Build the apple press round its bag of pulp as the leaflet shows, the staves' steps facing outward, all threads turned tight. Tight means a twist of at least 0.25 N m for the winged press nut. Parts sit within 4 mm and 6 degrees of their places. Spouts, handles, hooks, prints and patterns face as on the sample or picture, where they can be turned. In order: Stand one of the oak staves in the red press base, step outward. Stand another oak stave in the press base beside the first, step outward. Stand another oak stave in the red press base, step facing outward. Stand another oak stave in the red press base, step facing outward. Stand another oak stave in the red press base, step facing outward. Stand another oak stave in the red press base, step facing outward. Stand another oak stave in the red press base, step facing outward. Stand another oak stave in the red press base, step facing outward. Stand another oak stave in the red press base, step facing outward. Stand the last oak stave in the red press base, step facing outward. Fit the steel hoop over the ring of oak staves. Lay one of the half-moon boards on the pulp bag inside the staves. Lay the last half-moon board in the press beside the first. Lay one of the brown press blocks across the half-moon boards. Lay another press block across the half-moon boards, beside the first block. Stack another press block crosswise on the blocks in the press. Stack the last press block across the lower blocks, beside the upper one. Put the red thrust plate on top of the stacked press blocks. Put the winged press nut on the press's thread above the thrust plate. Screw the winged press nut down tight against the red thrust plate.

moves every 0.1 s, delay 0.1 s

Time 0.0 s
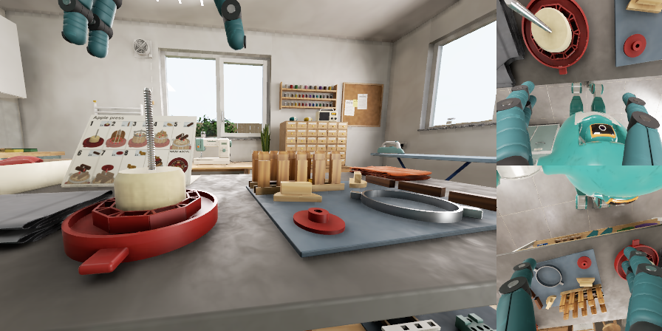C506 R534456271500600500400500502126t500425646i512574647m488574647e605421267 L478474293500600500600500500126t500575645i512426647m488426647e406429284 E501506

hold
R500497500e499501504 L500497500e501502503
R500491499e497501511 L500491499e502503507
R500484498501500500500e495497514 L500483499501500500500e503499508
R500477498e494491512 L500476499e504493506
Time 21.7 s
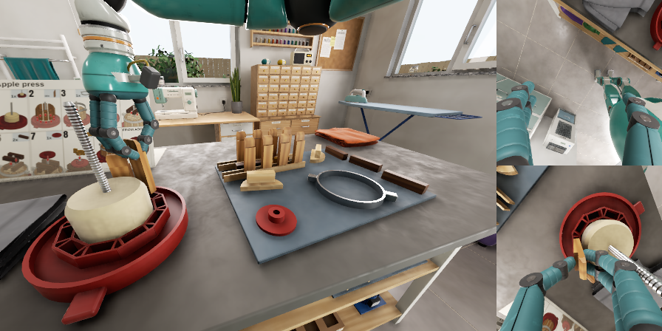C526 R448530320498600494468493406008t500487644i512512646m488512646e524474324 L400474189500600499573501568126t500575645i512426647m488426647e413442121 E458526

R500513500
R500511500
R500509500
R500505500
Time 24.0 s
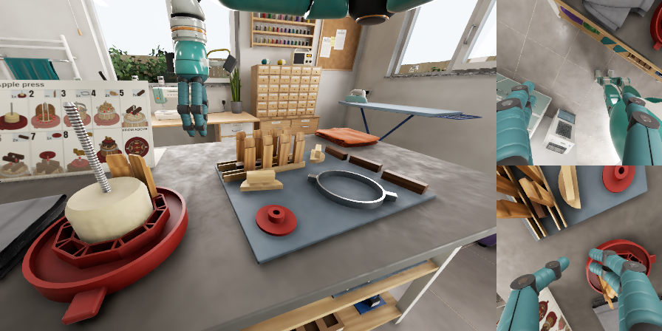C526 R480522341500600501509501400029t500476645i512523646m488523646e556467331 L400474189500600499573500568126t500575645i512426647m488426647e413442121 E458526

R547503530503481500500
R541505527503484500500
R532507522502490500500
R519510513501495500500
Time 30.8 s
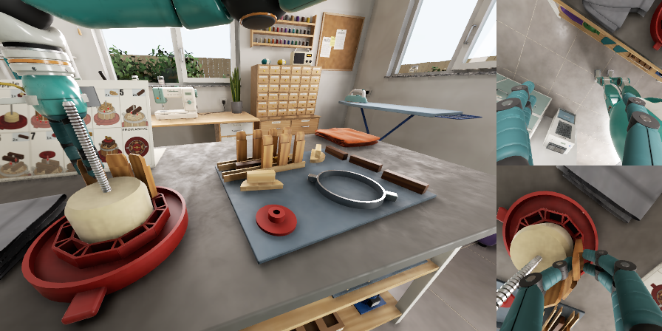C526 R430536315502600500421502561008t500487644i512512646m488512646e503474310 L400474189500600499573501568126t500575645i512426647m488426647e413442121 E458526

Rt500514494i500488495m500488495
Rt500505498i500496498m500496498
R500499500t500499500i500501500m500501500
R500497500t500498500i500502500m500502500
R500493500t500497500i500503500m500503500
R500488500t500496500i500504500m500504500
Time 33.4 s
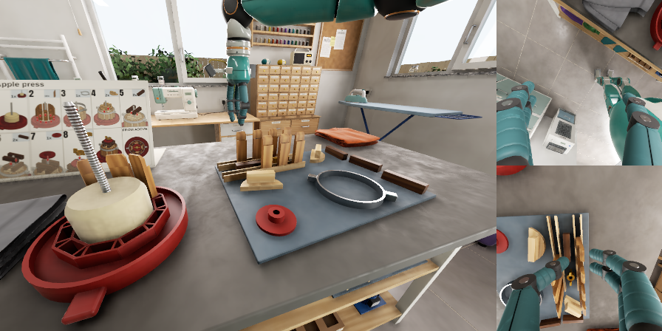C526 R495525372498600505464495593030t500476646i512523646m488523646e560467331 L400474189500600499573501568126t500575645i512426647m488426647e413442121 E458526

R501507502
hold
hold
hold
R500506500t500506500i500496500m500495500
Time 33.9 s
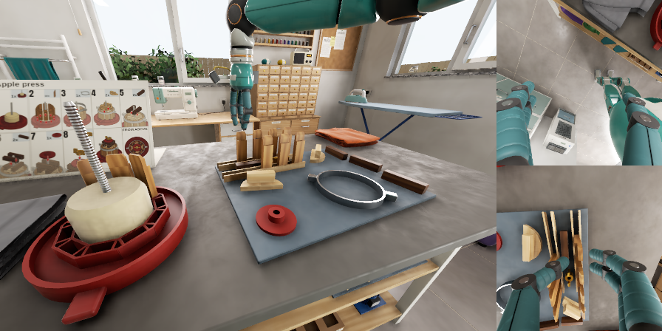C526 R495527372498600505464494593030t500476646i512523646m488523646e561468331 L400474189500600499573501568126t500575645i512426647m488426647e413442121 E458526

R500513501
R500521501t500506500i500496500
R500524501t500506500i500495500m500495500
R500522500t500506500m500495500
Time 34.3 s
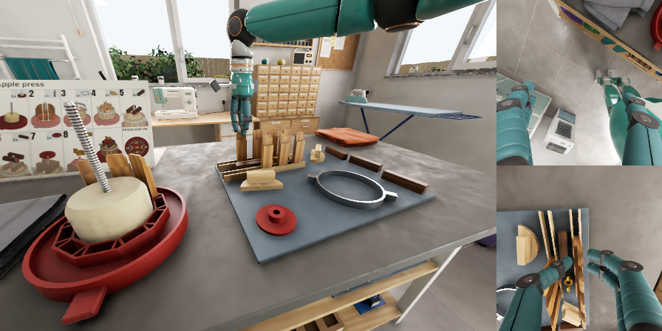C526 R495534372498600505464495593019t500483646i512519646m488518646e560472331 L400474189500600499573501568126t500575645i512426647m488426647e413442121 E458526

R500516500t500506500i500496500
R500508500500501500500t500505500i500495500m500495500
Rt500501500m500499500
Rt500505498i500498499m500497499
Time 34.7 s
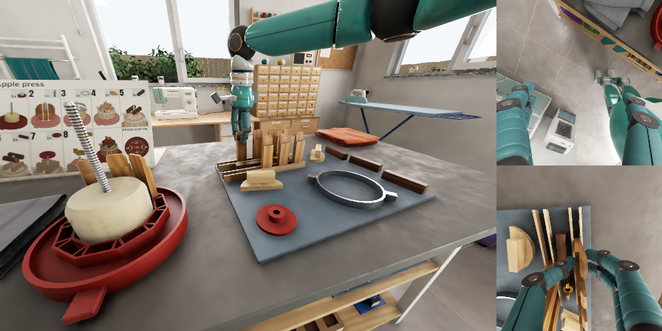C526 R495538372498600505465495593011t500486646i512515647m488515647e560474331 L400474189500600499573501568126t500575645i512426647m488426647e413442121 E458526

R500501500t500513494i500492497m500491496
Rt500521489i500487494m500485493
R500499500t500521489i500485494m500484493
R500494500t500521489i500484493m500484493
R500487499
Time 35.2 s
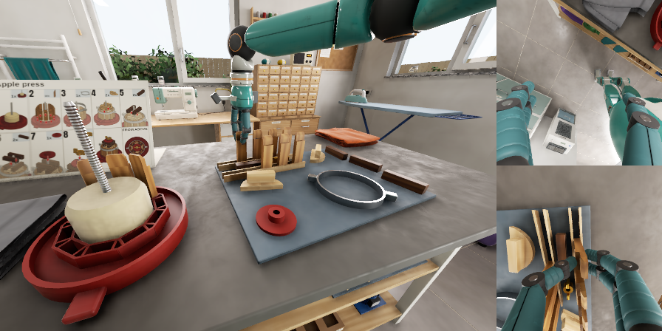C526 R495538372499600505465495593008t500489645i512515646m488514646e560473331 L400474189500600499573501568126t500575645i512426647m488426647e413442121 E458526

R497479496500498500500t500520490
R493473490500495500500
R486472479500485500500
R479474469500475500500e496486500
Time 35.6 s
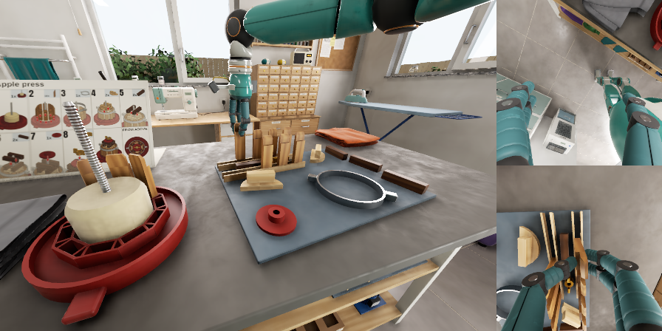C526 R493529369498600505459494591008t500489645i512514646m488514646e560469331 L400474189500600499573501568126t500575645i512426647m488426647e413442121 E458526

R476478464500467500500e493488500
R475479463500463500500e490491499
R474479463500461500500e486493499
R474480462500460500500e483493499
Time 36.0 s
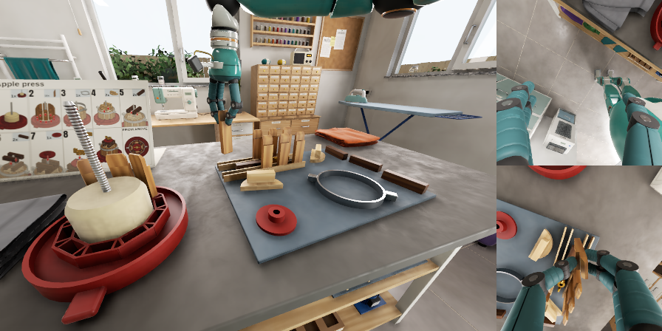C526 R483519354496600504420494560008t500489645i512514646m488514646e556465331 L400474189500600499573501568126t500575645i512426647m488426647e413442121 E458526

R475482462499461499500
R475480463500461500500
R474480462500461500500
R474480462500461500500
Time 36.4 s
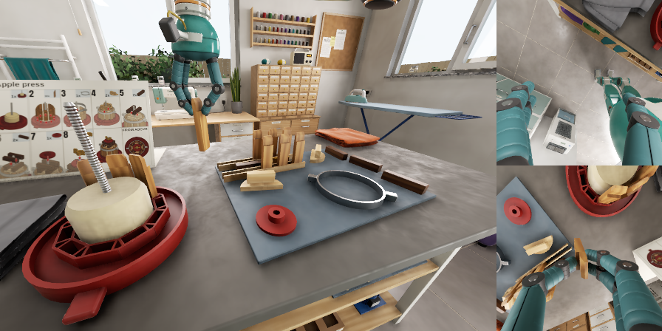C526 R472511337494600501400494506008t500489645i512514646m488514646e547462330 L400474189500600499573501568126t500575645i512426647m488426647e413442121 E458526

R474481462500462500500
R475483463500464500500
R477487466499472500500
R480493471499482499500e476494493
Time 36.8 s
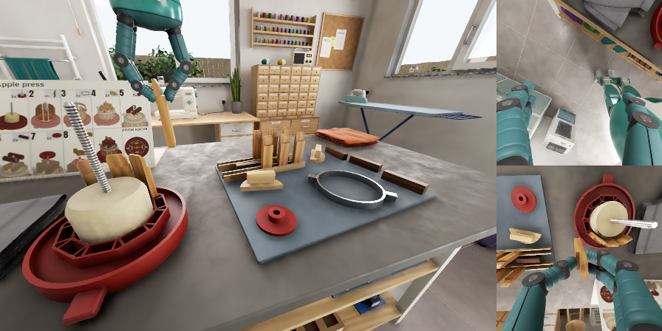C526 R461503321495600498412495453008t500489645i512514646m488514646e535460327 L400474189500600499573501568126t500575645i512426647m488426647e413442121 E458526

R487501482500492500500
R494507492
R499506498
R501503499500500500500
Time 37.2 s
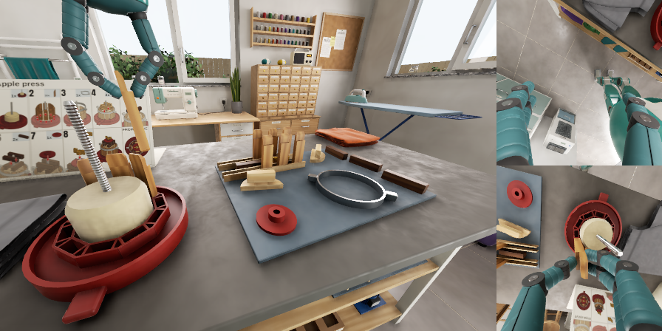C526 R456503314496600497418495443008t500489645i512514646m488514646e531460326 L400474189500600499573501568126t500575645i512426647m488426647e413442121 E458526

hold
hold
R500505501499499501500
R500512502
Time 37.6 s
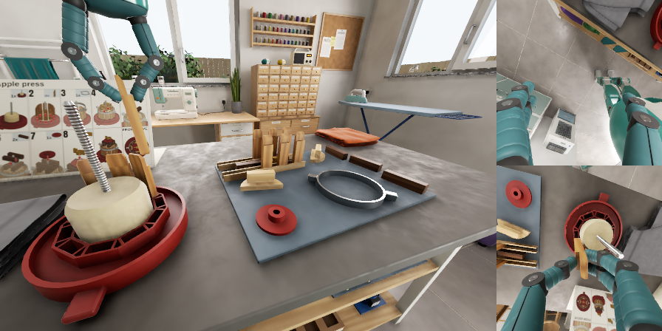C526 R457504314495600497418495443008t500489645i512514646m488514646e532460327 L400474189500600499573501568126t500575645i512426647m488426647e413442121 E458526

R501524502499499501500
R501533501499499501500
R500540500
R500540500
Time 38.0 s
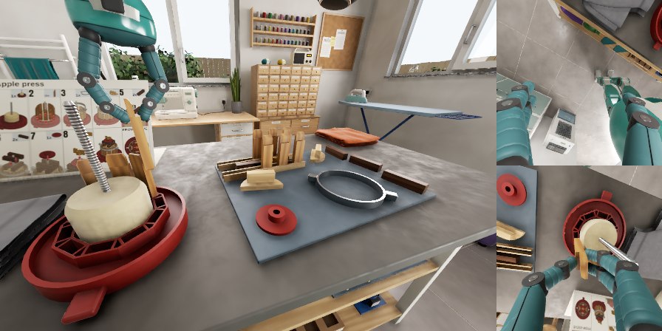C526 R457515315494600495419492442008t500489645i512514646m488514646e533468328 L400474189500600499573501568126t500575645i512426647m488426647e413442121 E458526

R500533500
R500523500
R500517500
R500514500
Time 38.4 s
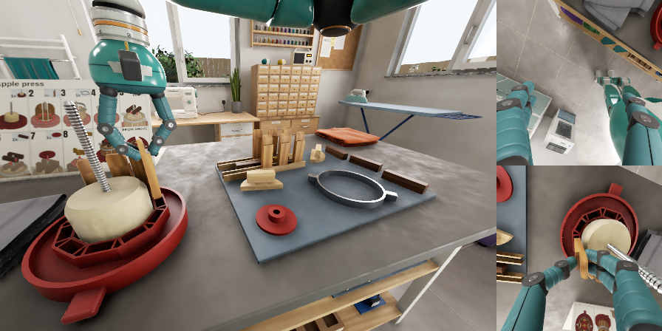C526 R457528315494600495419492442008t500489645i512514646m488514646e534474328 L400474189500600499573501568126t500575645i512426647m488426647e413442121 E458526

R500513500
R500512500
R500511500e500502499
R500509500
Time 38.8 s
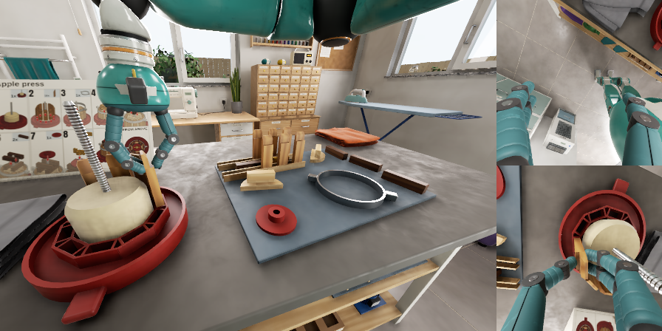C526 R457534315494600495419492442008t500489645i512514646m488514646e534476328 L400474189500600499573501568126t500575645i512426647m488426647e413442121 E458526

R500505500
hold
hold
Rt500515493i500488495m500487495
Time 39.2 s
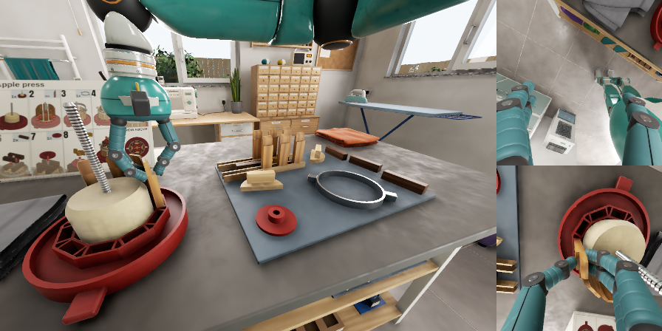C526 R457536315494600495419492442008t500489645i512514646m488514646e534477327 L400474189500600499573501568126t500575645i512426647m488426647e413442121 E458526

R500499500t500505498i500496499m500496499
Rt500499500i500501500m500501500
R500498500t500498500i500502500m500502500
R500494500t500497500i500503500m500503500
R500489500t500496500i500504500m500504500
R500479500t500490500i500508500m500508500
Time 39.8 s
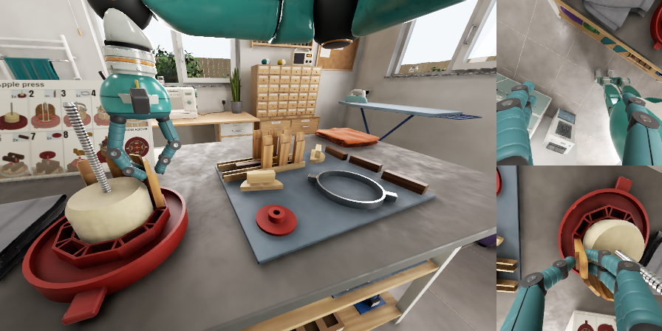C526 R457534315494600495419492442014t500486645i512517646m488517646e534476328 L400474189500600499573501568126t500575645i512426647m488426647e413442121 E458526

R502472501500499500500i500505500m500506500
R510475508501497500500
R520484516501493499500
R530491525501484498500
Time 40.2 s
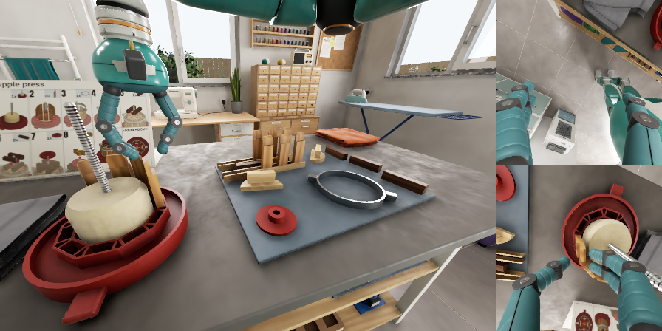C526 R460524317494600496421493439029t500476646i512522646m488523647e538471329 L400474189500600499573501568126t500575645i512426647m488426647e413442121 E458526

R537495530501475498500
R542497533502470498500
R543499534503468498500e538492504
R543499534503468498500
